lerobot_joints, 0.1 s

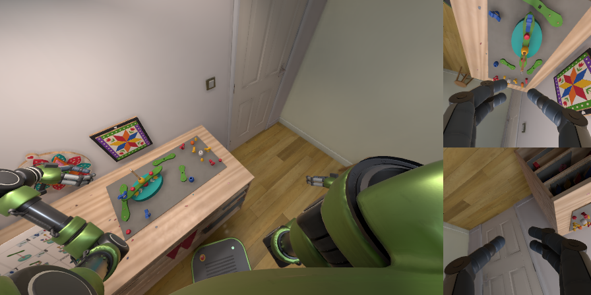R joints 75 -3 110 21 -68 -148, 316 -596 209, 62 16 -76, -1 98 20, 35, tips 0 -27 146, 12 25 147, -12 26 147. L joints 43 22 113 31 -96 -159, 526 454 396, 27 -51 -82, 81 58 -9, 30, tips 0 24 145, 12 -23 147, -12 -23 147. Torso joints 816. Base. Camera 105 -19 963, 58 -16 -80, -26 -97 0
{"right_j1.pos": 74.6, "right_j2.pos": -3.2, "right_j3.pos": 110.0, "right_j4.pos": 21.2, "right_j5.pos": -67.5, "right_j6.pos": -148.2, "right_grip.pos": 28, "right_thumb_x.pos": 0.0, "right_thumb_y.pos": -26.9, "right_thumb_z.pos": 145.8, "right_index_x.pos": 11.5, "right_index_y.pos": 25.1, "right_index_z.pos": 146.9, "right_middle_x.pos": -11.5, "right_middle_y.pos": 25.9, "right_middle_z.pos": 147.3, "left_j1.pos": 43.1, "left_j2.pos": 21.8, "left_j3.pos": 112.6, "left_j4.pos": 30.6, "left_j5.pos": -96.0, "left_j6.pos": -158.8, "left_grip.pos": 24, "left_thumb_x.pos": 0.0, "left_thumb_y.pos": 24.0, "left_thumb_z.pos": 145.5, "left_index_x.pos": 11.5, "left_index_y.pos": -22.9, "left_index_z.pos": 146.6, "left_middle_x.pos": -11.5, "left_middle_y.pos": -23.3, "left_middle_z.pos": 147.1, "t1.pos": 815.8, "forward.pos": 0.0, "left.pos": 0.0, "turn_left.pos": 0.0}

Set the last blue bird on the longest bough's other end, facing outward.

{"right_j1.pos": 74.6, "right_j2.pos": -3.2, "right_j3.pos": 110.1, "right_j4.pos": 21.2, "right_j5.pos": -67.6, "right_j6.pos": -148.2, "right_grip.pos": 28, "right_thumb_x.pos": 0.0, "right_thumb_y.pos": -26.9, "right_thumb_z.pos": 145.8, "right_index_x.pos": 11.5, "right_index_y.pos": 25.6, "right_index_z.pos": 146.8, "right_middle_x.pos": -11.5, "right_middle_y.pos": 26.3, "right_middle_z.pos": 147.2, "left_j1.pos": 40.4, "left_j2.pos": 15.4, "left_j3.pos": 113.7, "left_j4.pos": 22.1, "left_j5.pos": -94.7, "left_j6.pos": -155.9, "left_grip.pos": 24, "left_thumb_x.pos": 0.0, "left_thumb_y.pos": 23.5, "left_thumb_z.pos": 145.6, "left_index_x.pos": 11.5, "left_index_y.pos": -23.1, "left_index_z.pos": 146.6, "left_middle_x.pos": -11.5, "left_middle_y.pos": -23.8, "left_middle_z.pos": 147.0, "t1.pos": 815.8, "forward.pos": 0.0, "left.pos": 0.0, "turn_left.pos": 0.0}
